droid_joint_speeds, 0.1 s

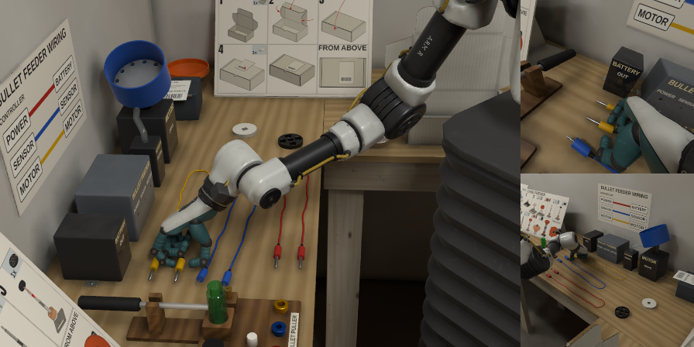R joints -4 28 86 13 -43 54, 446 -434 -4, 22 25 -94, 75 -66 0, 12, tips 17 28 106, 18 66 108, 6 43 74, -10 40 66, -21 39 60. Torso joints 426. Base. Camera 883 451 809, -49 -69 -53, -80 59 -4

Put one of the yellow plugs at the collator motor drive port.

[0.00, 0.00, 0.00, 0.00, 0.00, 0.00, 0.86, 0.000, 0.000, 0.000, 0.000, 0.000, 0.000, 0.000, 0.000, 0.000, 0.000, 0.000, 0.000, 0.000, 0.000, 0.000, 0.000, 0.000, 0.000, 0.00]
